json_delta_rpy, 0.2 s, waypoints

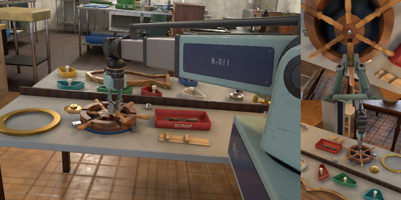R 468 -582 82, -1 0 -100, -85 -53 0, 13. Base. Camera 288 393 500, 5 -93 -36, -100 -7 7

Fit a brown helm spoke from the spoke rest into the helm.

{"arm": {"position": {"x": 1.1, "y": -0.7, "z": -13.1}, "rotation": {"roll": 0.0, "pitch": -0.1, "yaw": 0.0}, "grip": 0.00}, "base": {"forward": -0.5, "left": 0.0, "turn_left": 0.0}}
